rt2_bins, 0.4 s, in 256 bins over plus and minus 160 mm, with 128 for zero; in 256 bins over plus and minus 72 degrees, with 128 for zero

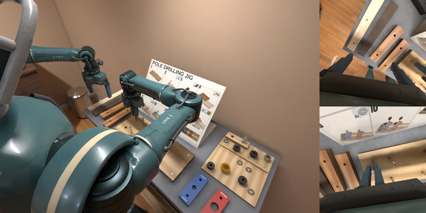R 460 -18 71, 1 0 -100, -36 -93 0, 11. L 472 190 143, -1 1 -100, 0 -100 -1, 110. Base. Camera -16 -359 618, 69 29 -66, 37 -93 -2

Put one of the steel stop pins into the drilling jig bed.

0 128 128 125 128 128 128 255 128 128 128 128 128 128 0 128 128 128
